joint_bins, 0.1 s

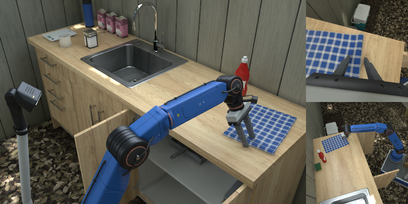R joints -37 26 59 -23 82 74, 1002 349 929, 40 -17 -90, -57 -81 -10, 56. Camera 633 -709 1824, -4 83 -55, 100 4 -1

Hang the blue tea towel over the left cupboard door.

128 128 128 128 128 128 92
